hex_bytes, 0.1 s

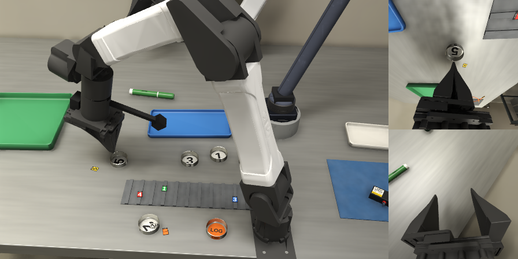R -162 496 1033, -60 77 -20, -66 -34 67, 75. L -179 579 610, -22 97 9, -32 2 -95, 0. Camera 617, 0 65 76, 100 0 0

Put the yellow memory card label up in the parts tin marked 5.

80080080080080080000080E8057F27FC816808B9F
